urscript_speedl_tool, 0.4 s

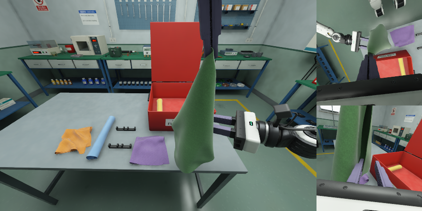R 140 272 284, -83 22 51, 52 0 85, 37. L 119 45 265, 30 95 -1, -94 30 17, 2. Base. Head 0 36. Camera 1318, 0 59 81, 100 0 0

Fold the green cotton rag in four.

speedl(in_tool([-0.017, 0.000, -0.001, -0.04, 0.01, 0.02]), a=5) # right
rq_move(181) # right
speedl(in_tool([0.000, 0.000, 0.000, 0.00, 0.00, 0.00]), a=5) # left
rq_move(255) # left
set_base([0.000, 0.000, 0.000])
set_head([0.00, 0.00])
